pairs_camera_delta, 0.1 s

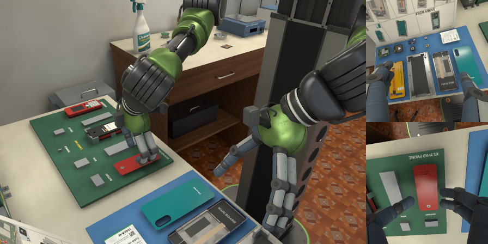R -115 79 686, -4 82 57, 60 48 -64, 44, tips 0 -31 129, 12 30 130, -12 30 131. L 100 113 447, -45 88 13, -41 -34 85, 126, tips 0 75 145, 12 -74 147, -12 -74 147. Base. Camera 491, 3 -84 -55

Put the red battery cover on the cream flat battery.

R: position x=+1 y=+7 z=+4 rotation rx=-0.1 ry=+0.0 rz=+0.0 grip=+1 thumb thumb_x=+0 thumb_y=+0 thumb_z=+0 index index_x=+0 index_y=-1 index_z=+0 middle middle_x=+0 middle_y=-1 middle_z=+0 | L: position x=+0 y=+0 z=+0 | base forward=+0 left=+0 turn_left=+0.0
